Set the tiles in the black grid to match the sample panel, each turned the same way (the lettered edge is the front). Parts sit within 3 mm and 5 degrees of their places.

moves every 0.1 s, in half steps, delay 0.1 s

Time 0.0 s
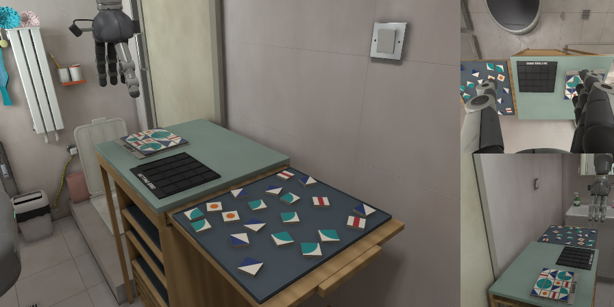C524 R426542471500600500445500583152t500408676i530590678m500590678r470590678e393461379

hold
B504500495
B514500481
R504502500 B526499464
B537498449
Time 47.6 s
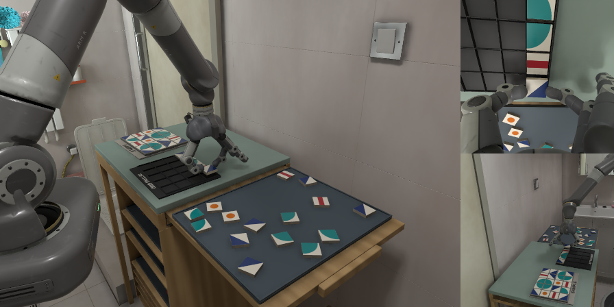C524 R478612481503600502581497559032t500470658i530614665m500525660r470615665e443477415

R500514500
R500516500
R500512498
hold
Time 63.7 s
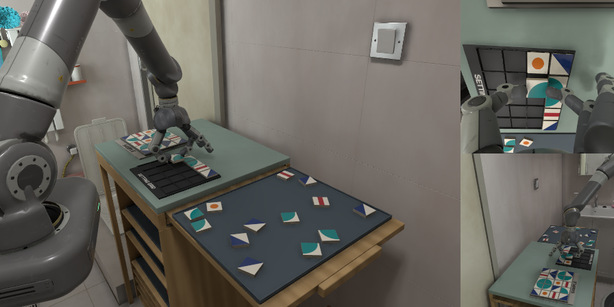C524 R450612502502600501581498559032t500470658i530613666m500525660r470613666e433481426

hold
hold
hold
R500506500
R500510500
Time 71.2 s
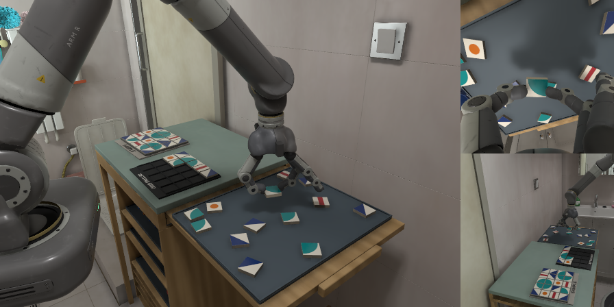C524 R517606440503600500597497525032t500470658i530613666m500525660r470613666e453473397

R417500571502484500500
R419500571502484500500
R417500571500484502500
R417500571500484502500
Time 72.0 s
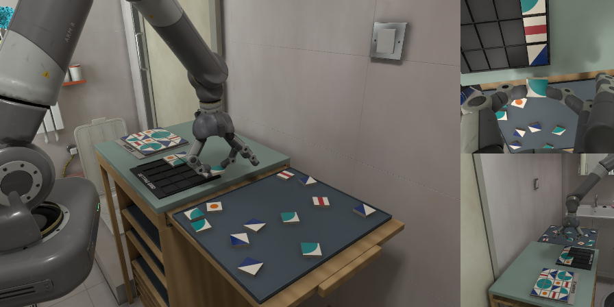C524 R480606472503600502587497549032t500470658i530613666m500525660r470613666e441472407

R417500571500484502500
R418500569501486502500
R426506563502490500500
R438516553500494500500
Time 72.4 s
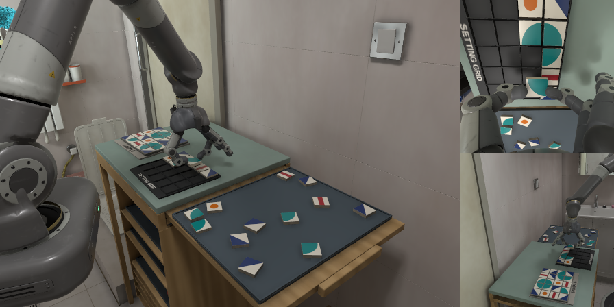C524 R462607487502600502582497557032t500470658i530613666m500525660r470613666e436474415

R456524537
R477526519
R492518506
R500506502
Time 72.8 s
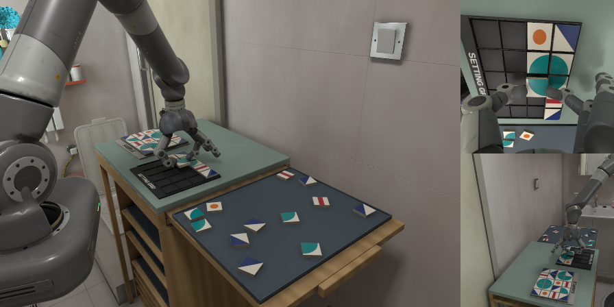C524 R456612493502600501581498558032t500470658i530613666m500525660r470613666e435477420

R500500500
hold
hold
hold
R500506500500498498500
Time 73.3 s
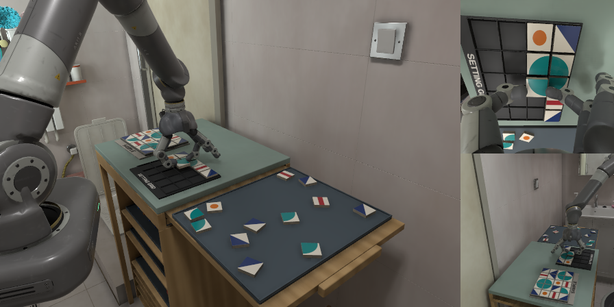C524 R456612493502600502581498558032t500470658i530613666m500525660r470613666e435477420

R500510500
R500512498
R502510499
hold
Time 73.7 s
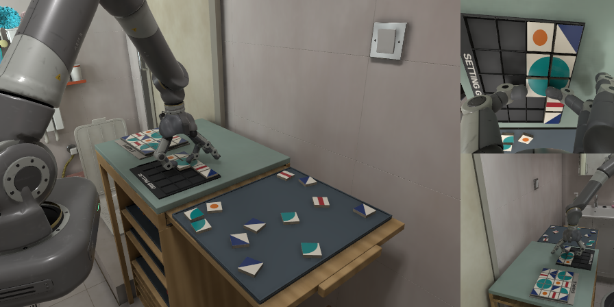C524 R456614493503600502581497559032t500470658i530613666m500525660r470613666e435478421

R500502500
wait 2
R500500498m500498499
Rt500501500m500499500
Rt500499500m500501500
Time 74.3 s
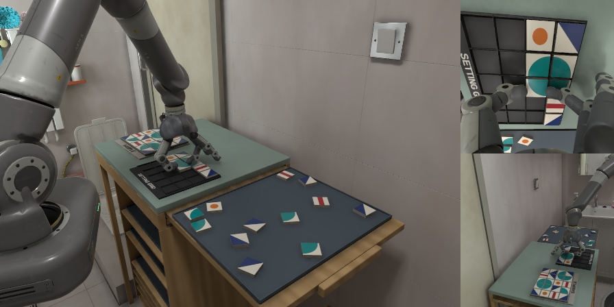C524 R456615493503600502581497559032t500470658i530613666m500525660r470613666e435478422

R500498498t500497500m500502500
R505482497t500496500m500504500
R516464492500502500500i500505496m500505500r500505496
R546458480500510500500i500508494r500508494
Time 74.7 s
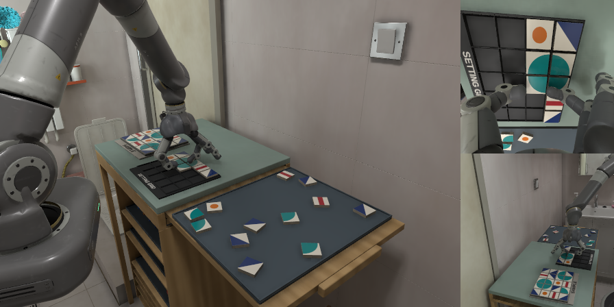C524 R458611492503600502581497558038t500467658i530614665m500529660r470614666e435476419

R572466466500518502500i500509493r500509493
R587480461500526502500i500506495r500507494
R590494458500534500500i500503497
R590500460500536500500r500503498
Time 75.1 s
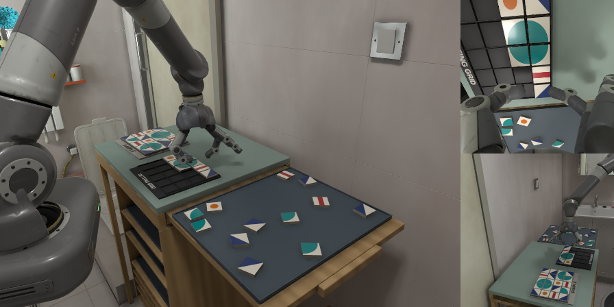C524 R476606484502600502591497541041t500466658i530622659m500531660r470623658e440475414

R592500458500536500500i500503497
R592500458500536500500i500505496
R590500458498536500500
R590500458499536498500i500503497
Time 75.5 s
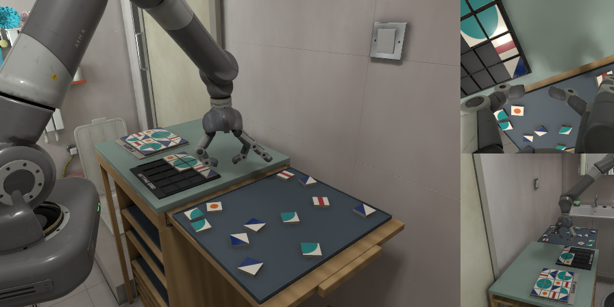C524 R496606474502600500599498514041t500466658i530624657m500531660r470625657e446477412

R590500460500536498500t500501500
R590500458500536500500
R592500458500536500500
R592500458500538498500
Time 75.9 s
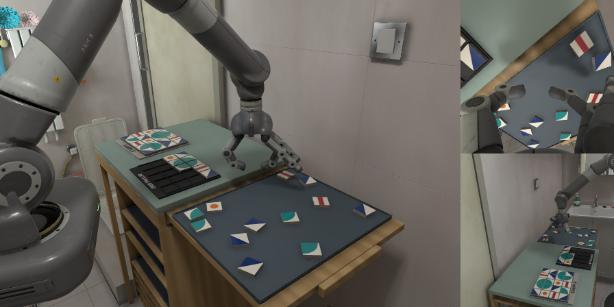C524 R517606465502600499599498486041t500467658i530625656m500531660r470625657e454481412

R592500458500536498500
R590500458500536500500
R590500458500536500500
R590500458500536498500
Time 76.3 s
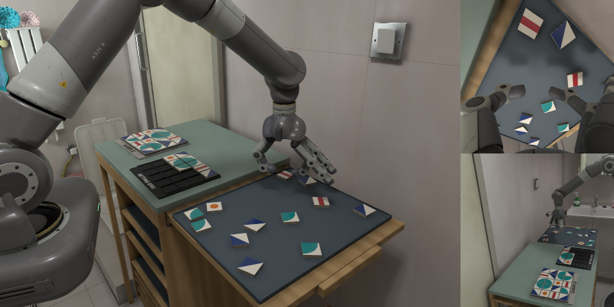C524 R537606455502600499591498458041t500467658i530625656m500531660r470625657e463487412

R590500458500536498500
R592500458500536498500
R592500458500536498500
R590500460500536498500
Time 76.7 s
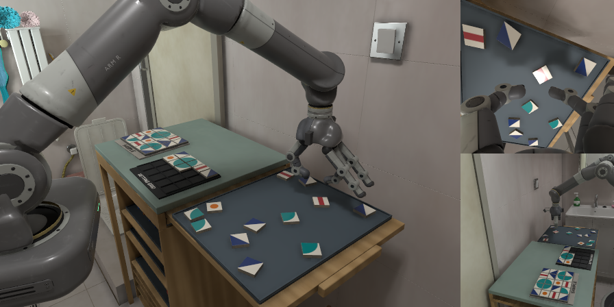C524 R558606446502600498575497434041t500467658i530625656m500531660r470625657e474497411

R590502460500534500500
R590514460500530500500
R583528462500526498500
R560544471500516498500
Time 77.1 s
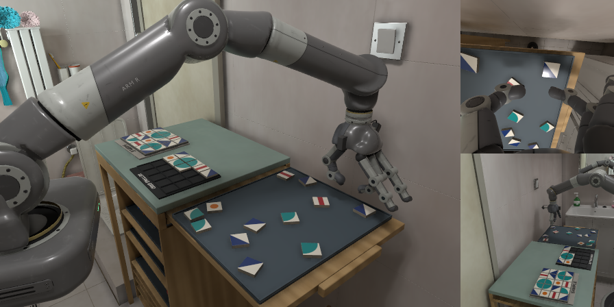C524 R577609437501600497557497418041t500467658i530625656m500531660r470625657e486513409

R535552484500506498500
R516546494500502498500
R506530499
R502514500
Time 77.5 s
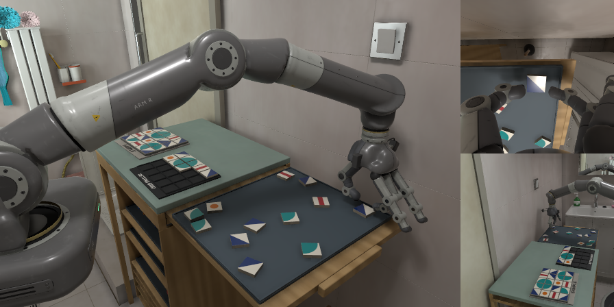C524 R582619435501600497554497416041t500467658i530625656m500531660r470625657e491522408

hold
hold
hold
R500504500
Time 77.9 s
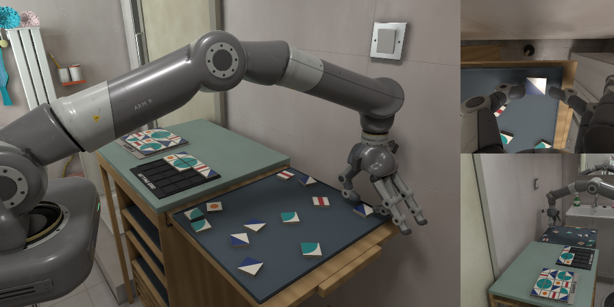C524 R582619435501600497555497416041t500467658i530625656m500531660r470625657e491522408

R500510500
R498512500
R498508500
R500504500
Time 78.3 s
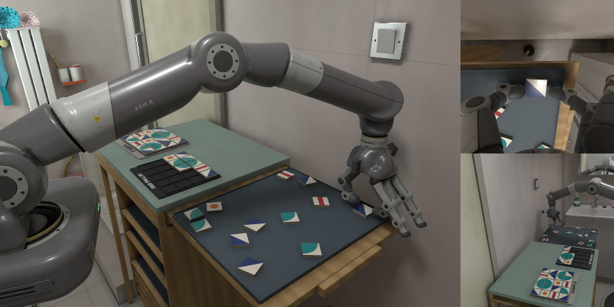C524 R582621435502600497555497416041t500467658i530625656m500531660r470625657e491523408

hold
hold
hold
Rt500505500m500495500
hold
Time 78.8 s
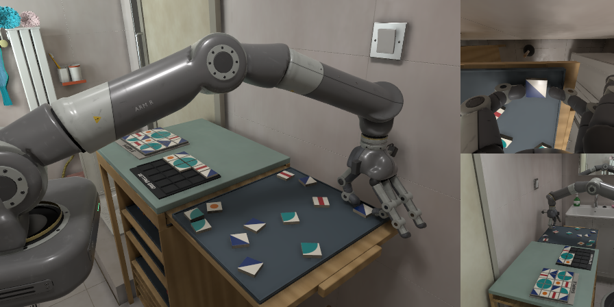C524 R582621435502600497555497416039t500468658i530625656m500530660r470625657e491523408

Rt500505500m500495500
Rt500504500m500495500
Rt500498500m500498500
Rt500499499i500497503m500497498r500498502
Ri500493506r500496504
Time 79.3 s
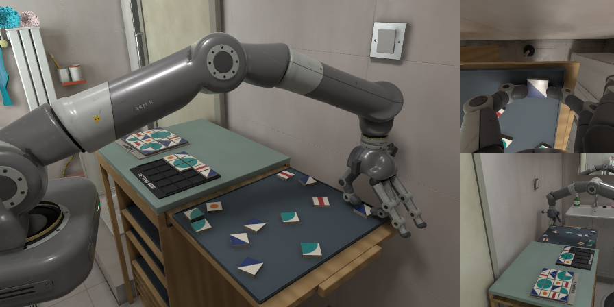C524 R582621435502600497555497416032t500471658i530625656m500526661r470625657e491523408

R498498500t500502499m500497499
R498492500r500496503
R498476501i500495504r500497502
R493458503500498500500i500495504r500497502
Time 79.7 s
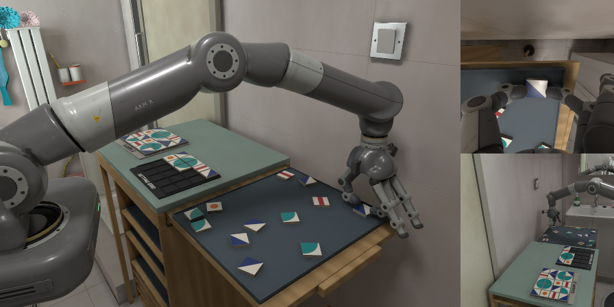C524 R582620435501600497555497416032t500470658i530618662m500525660r470619662e491521408

R475440510500490500500r500495504
R452434519500480500500
R432452527500472500500
R420476532498466500500
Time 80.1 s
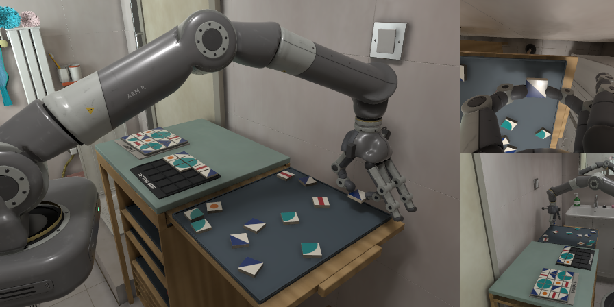C524 R574608438502600498563497423032t500470658i530614666m500525661r470615665e482506409

R416492535498464501500
R414496535500464502500
R414498533500464502500
R416500535500464502500
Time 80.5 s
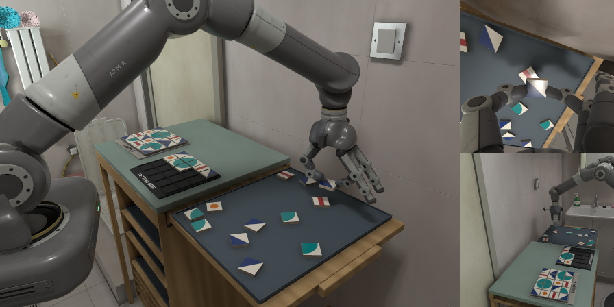C524 R556606446503600499582497443032t500470658i530614666m500525661r470614666e471493410

R415500537500464502500
R414500533500466500500
R414498533500466500500
R414498533500464502500
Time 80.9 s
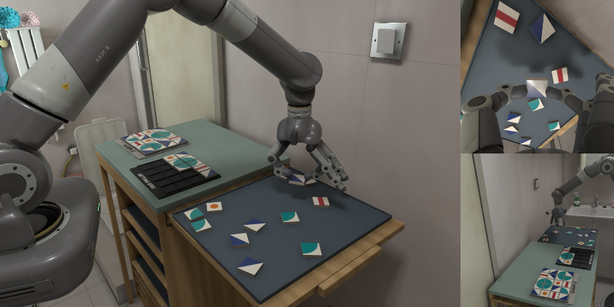C524 R536606453504600499595496468032t500470658i530614666m500525661r470614666e461484410

R416500535500464502500
R416500535500464502500
R414498535500464502500
R414500533500466500500
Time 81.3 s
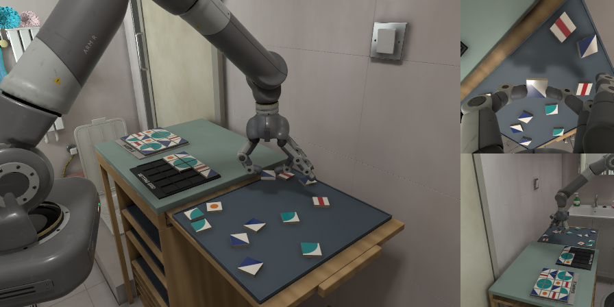C524 R517606461503600500600497496032t500470658i530614666m500525661r470614666e453478409

R416500534500466500500
R416500535500464502500
R416500535500464502500
R416498535500464502500
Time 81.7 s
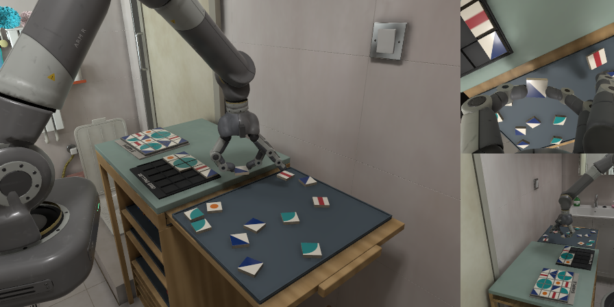C524 R498606469503600501597497524032t500470658i530614666m500525661r470614666e446475409

R414500533500464502500
R414500533500466500500
R412502535500468500500
R414504535500474502500
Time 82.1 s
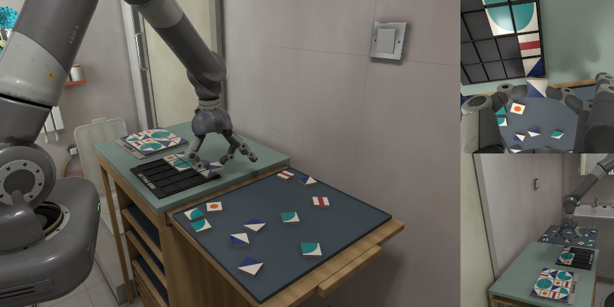C524 R479606477503600502587497549032t500470658i530614666m500525661r470614666e439473410

R427512532500484502500
R443520523500492500500
R464524514
R482522506
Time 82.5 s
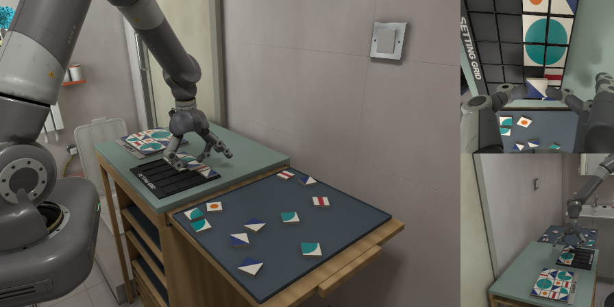C524 R464609483503600502581497559032t500470658i530614666m500525661r470614666e436474414

R496512501
hold
hold
hold
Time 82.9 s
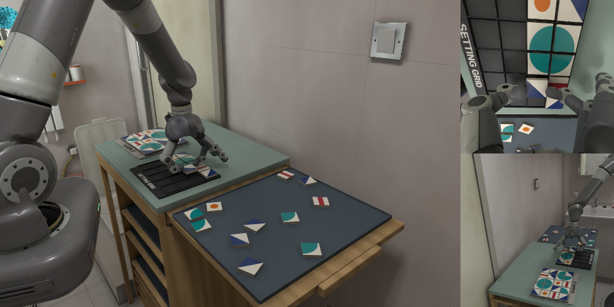C524 R462612484503600502581497559032t500470658i530614666m500525661r470614666e436474415

hold
R500506500
R500512500
R502512500
R502510500
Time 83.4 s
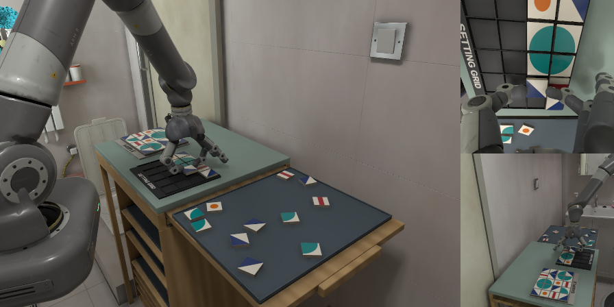C524 R463614484502600502581497559032t500470658i530614666m500525661r470614666e437475416

R500506500
hold
hold
R500500500t500501499
Rt500501500m500499500
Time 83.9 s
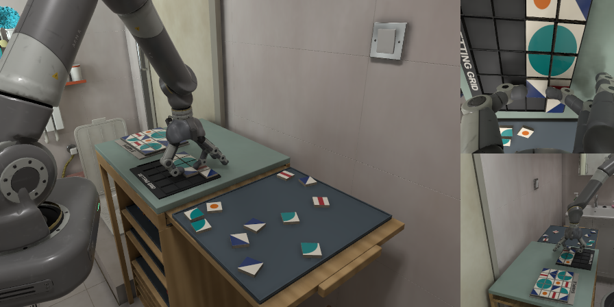C524 R463615484502600502581497559032t500470658i530614666m500525661r470614666e437476417

Rt500499500m500501500
R500496500t500498500m500503500
R501482494t500496500m500504500
R506466483i500503497m500505500r500503497
R519460455500496500500i500507494r500507494
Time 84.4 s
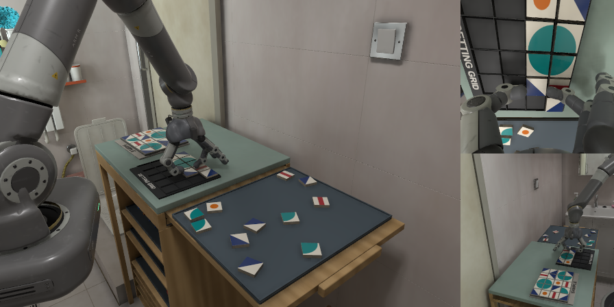C524 R463612483503600502581497559037t500468658i530614666m500528661r470614666e436474414

R533464430500492500500t500499500i500509493r500509493
R539480413500490500500i500507494r500507494
R541494407500490502500i500504497r500504497
R541500405498490501500i500502498r500502498
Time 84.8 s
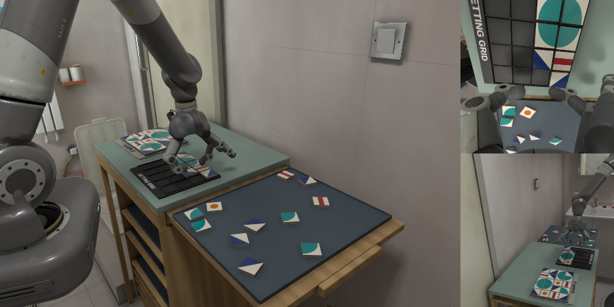C524 R470606467503600503577496564041t500466658i530622659m500531661r470623659e436467401

R543500405498488500500m500500499
R541500405500488500500
R541500407500488500500i500503497r500503497
R543500405498488500500
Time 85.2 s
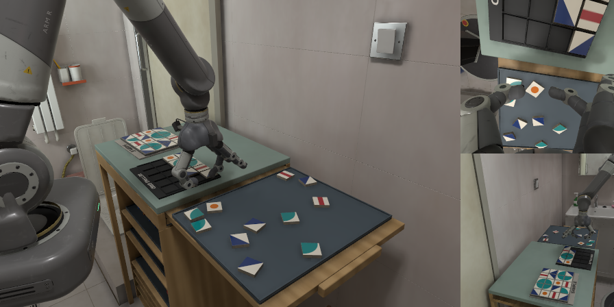C524 R479606446502600503571496570041t500466658i530621660m500531660r470621660e436464390

R543500405498490500500
R541500405498490500500i500505496
R541500405498488500500
R543500405498488500500i500502498r500504496
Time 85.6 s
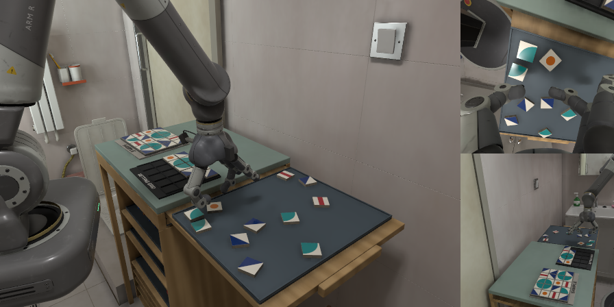C524 R489606425502600503564496577041t500466658i530624658m500531660r470622660e436462382

R543500405498488500500
R543500405500490500500
R541502407500490500500
R540514411498490500500
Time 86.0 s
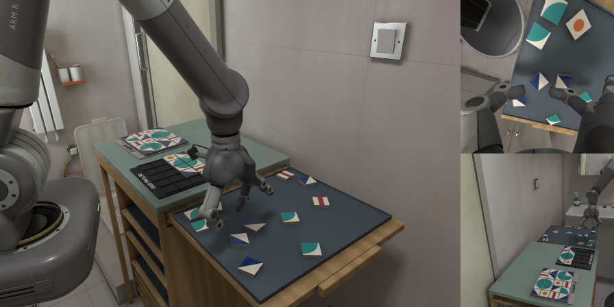C524 R498606403502600504557496582041t500466658i530625657m500531660r470622659e438462375

R536528418498490500500
R526544441
R517552465
R508544485498500500500
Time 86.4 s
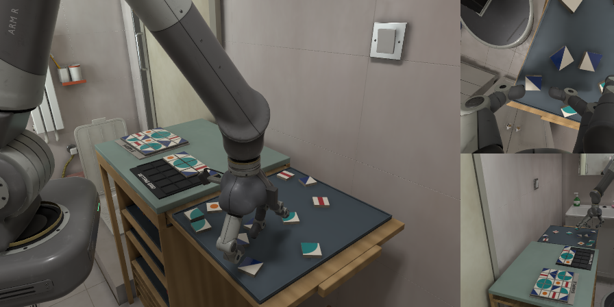C524 R505614388501600504552496585041t500466658i530625657m500531660r470622660e449466372

R501528496
R498512500
hold
hold
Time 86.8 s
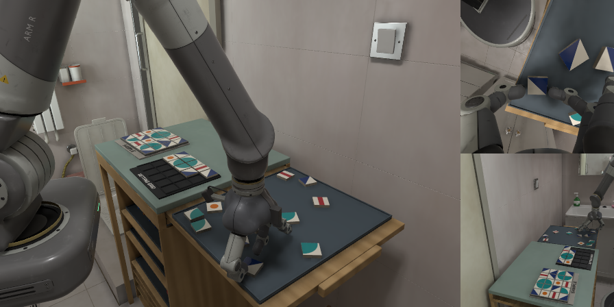C524 R506619387501600503552497585041t500466658i530625657m500531660r470622660e452467373

R500506500
R500510500
R500510500
R500508500
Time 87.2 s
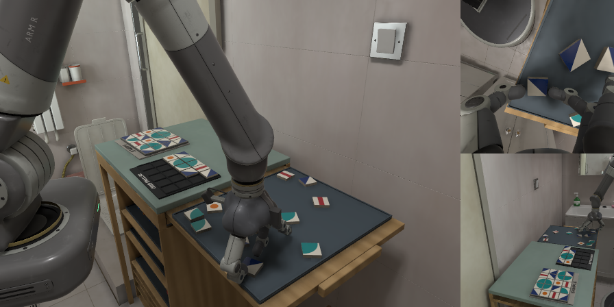C524 R506621387501600503552497585041t500466658i530625657m500531660r470622660e453468373

R500506500
hold
hold
hold
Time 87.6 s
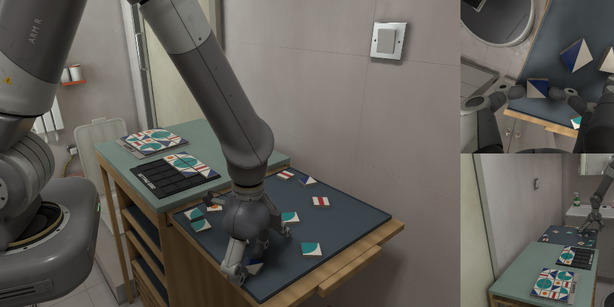C524 R506622387501600503552497585041t500466658i530625657m500531660r470622660e454468373

Rt500506500m500495500r500503497
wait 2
Rt500503500m500495500
Rt500498500m500499500
Rt500499499i500497503m500498499r500502498
R500498500i500494505r500499500
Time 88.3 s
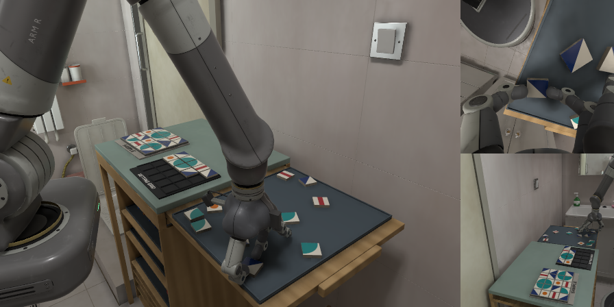C524 R506621387501600503552497585032t500471658i530625657m500526660r470621660e454468373

R500496500t500501499m500497499r500499501
R500486502
R499468504i500495503r500501499
R495450513500494500500t500502500i500495504
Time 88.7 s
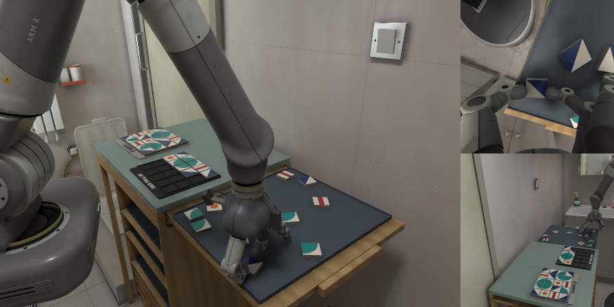C524 R506619387501600503552497585032t500470658i530618662m500525660r470619662e451467373

R486438532500484500500
R477444552500474500500i500498502r500498501
R471464571500470500500
R467484580500466502500t500502499r500496503
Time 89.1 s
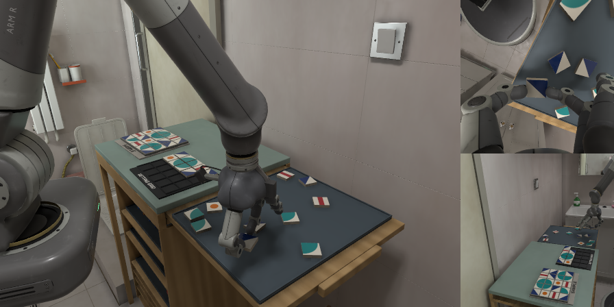C524 R502607396502600503539496592032t500470658i530614666m500525660r470617664e439462374

R466496584500466502500
R466500584502466500500
R466500584502466500500
R463500586502466500500
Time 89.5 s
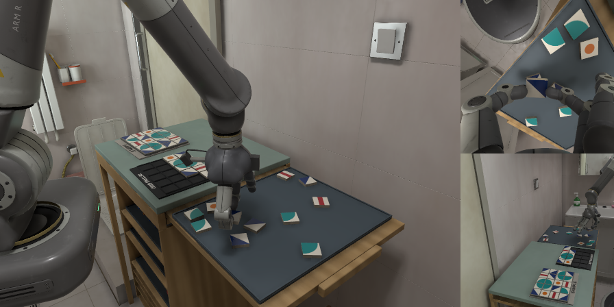C524 R494606414501600503513497599032t500470658i530613666m500525660r470614666e439462379

R463500586502464500500
R466500584502464500500
R466500584502466500500
R464500584502466500500
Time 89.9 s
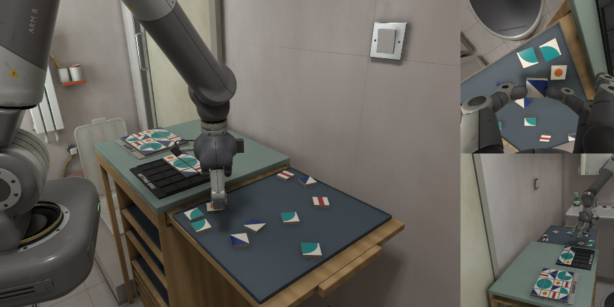C524 R486606434499600504486496599032t500470658i530613666m500525660r470613666e441464384

R464498584502466500500
R466498584502466500500
R466500584502466500500
R466502584502466500500
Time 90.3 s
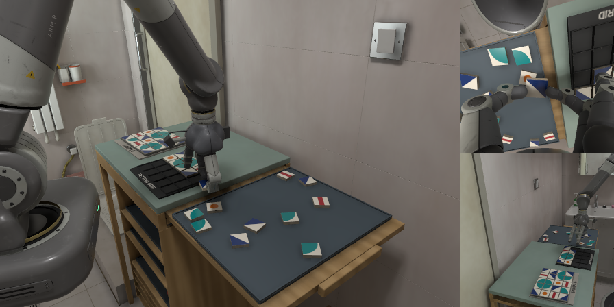C524 R478606453498600504460496592032t500470658i530613666m500525660r470613666e444467392

R466504584502470500500
R467510577502478500500
R473518563502488500500
R482522543
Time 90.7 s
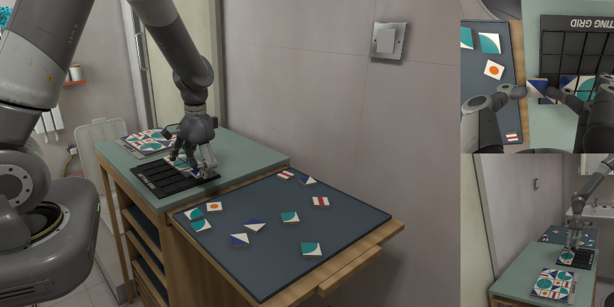C524 R471608470497600504442495582032t500470658i530613666m500525660r470613666e448472401

R491522520
R496516507
hold
hold
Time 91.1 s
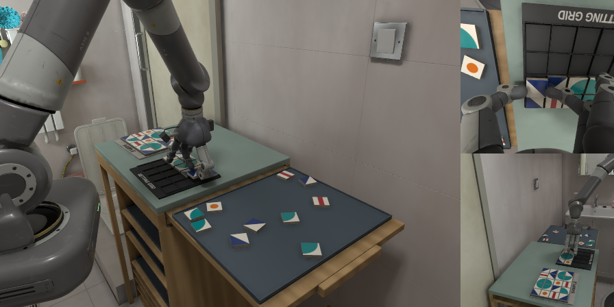C524 R469612475497600504442495581032t500470658i530613666m500525660r470613666e449474405

hold
hold
hold
R500506498
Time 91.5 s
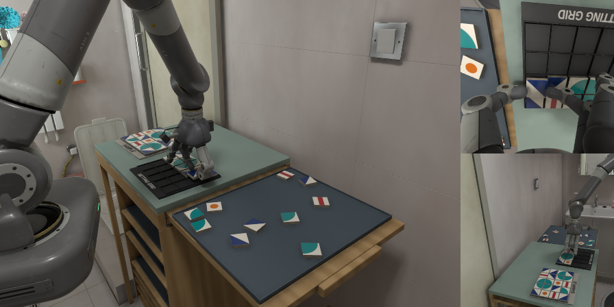C524 R469612475497600504442495581032t500470658i530613666m500525660r470613666e449474404

R500512498500498500500
R502514499
R502510499
R500506500
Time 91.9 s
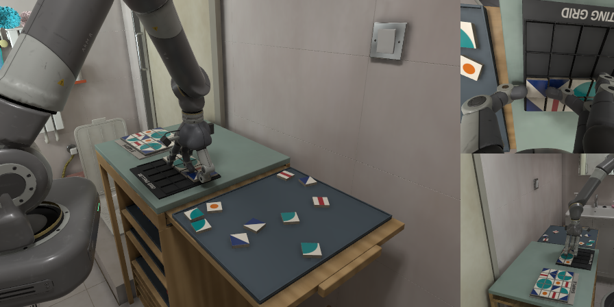C524 R469614475497600504441495581032t500470658i530613666m500525660r470613666e450475405

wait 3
Rt500501500m500499500
R499500498t500501500m500499500
Rt500498500m500502500
R500498498t500497500m500503500
